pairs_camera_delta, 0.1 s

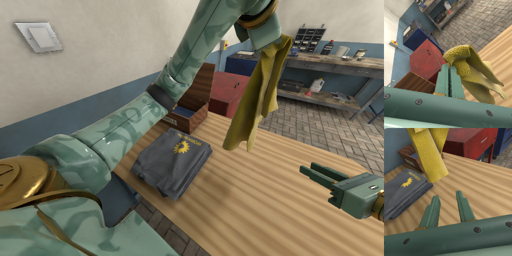R 332 115 358, -25 -24 94, 96 -17 21, 30. L 189 -226 330, 58 -10 81, 24 97 -6, 2. Base. Head 34 40. Camera 1390, 0 -76 -64

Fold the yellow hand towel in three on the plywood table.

R: position x=-10 y=-14 z=+5 rotation rx=+4.0 ry=+0.8 rz=+2.1 | L: position x=+17 y=+27 z=+6 rotation rx=-3.1 ry=+0.0 rz=+1.1 grip=-1 | base forward=+0 left=+0 turn_left=+0.0
